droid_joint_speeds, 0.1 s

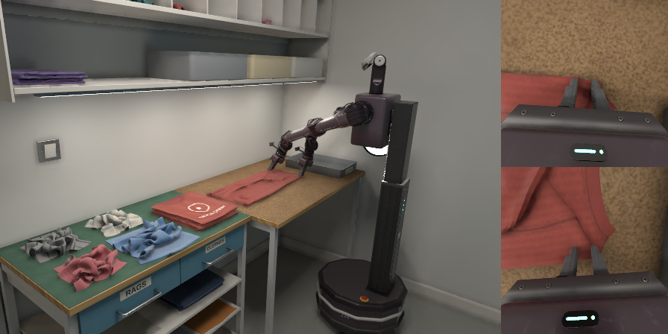R joints 74 21 -104 90 -64 -29 155, 481 -51 818, 26 0 -97, 0 -100 0, 22. L joints 65 -20 -72 6 -32 -32 89, 705 -41 820, 50 0 -86, 0 -100 0, 23. Torso joints 776. Base. Camera -539 2028 1517, 54 -79 -28, -82 -57 3

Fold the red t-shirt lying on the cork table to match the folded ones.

[-0.01, 0.02, 0.01, 0.00, 0.05, 0.01, -0.03, 0.83, -0.04, 0.01, 0.20, 0.00, 0.14, -0.11, -0.24, 0.84, 0.000, 0.000, 0.000, 0.00]
